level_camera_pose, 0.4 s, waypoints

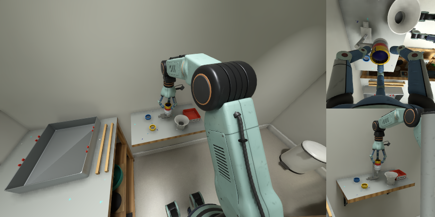R 32 477 535, 0 100 -1, -21 -1 -98, 51, tips 0 -34 147, 29 17 147, -29 16 147. Camera 658, 0 69 73, 100 0 0
R508619384500600499479499402051t500500500i500500500m500500500

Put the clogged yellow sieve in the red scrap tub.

R508619384500600499479499402044i494497500m505497500
